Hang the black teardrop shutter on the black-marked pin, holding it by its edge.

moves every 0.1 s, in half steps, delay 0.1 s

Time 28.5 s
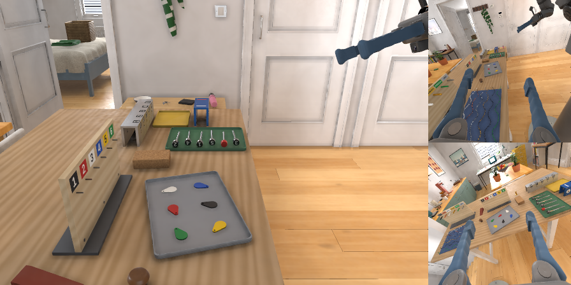C524 R564528415407536498508526596124e580441385 L531531256490521597594535502124e591578168

hold
R489504496499498496500
R474510493498496491500
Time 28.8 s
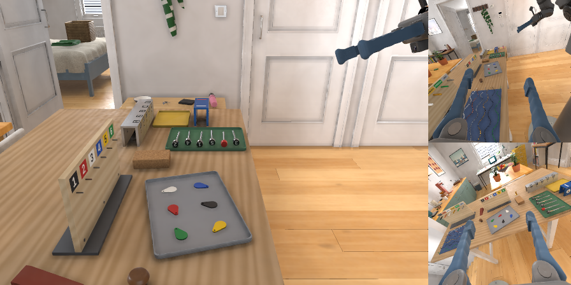C524 R564528415407537498508526596124e580441384 L531531256490521597594535502124e591578168

R449520485496494483500
R427530480495490475482
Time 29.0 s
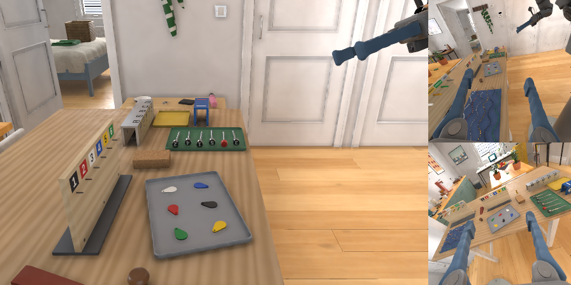C524 R561529414409540496507527596124e576442381 L531531256490521597594535502124e591578168

R406540473496488467500
R391550470495486463479e396548379
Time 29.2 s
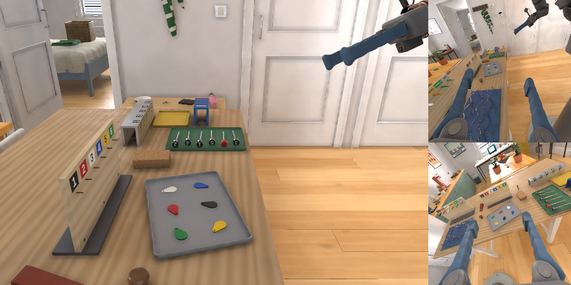C524 R553532412413548492506528596106e569444373 L531531256490521597594535502124e591578168

R385560467496486457500
R383568467496486454479
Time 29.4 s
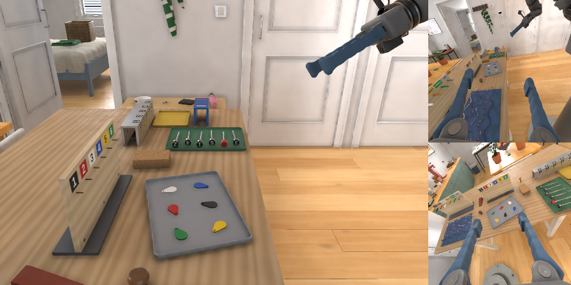C524 R546536410417555488505528596087e564446368 L531531256490521597594535502124e591578168

R385574467497488456500
R389578469499490454480
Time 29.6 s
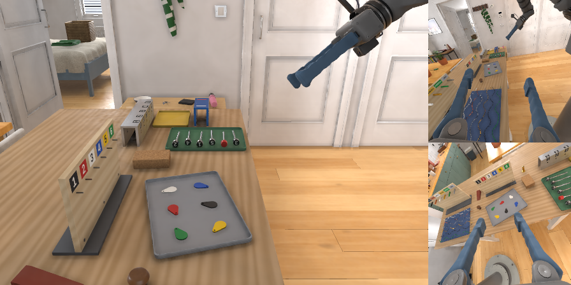C524 R536541408426566484505529596069e556451357 L531531256490521597594535502124e591578168

R394582471500492453500
R396586471502492452480
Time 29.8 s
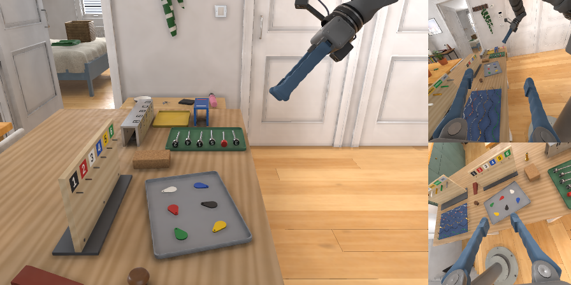C524 R525550405439577480506529596052e548461345 L531531256490521597594535502124e591578168

R400592473505494452500
R407598475506496454500e461602439
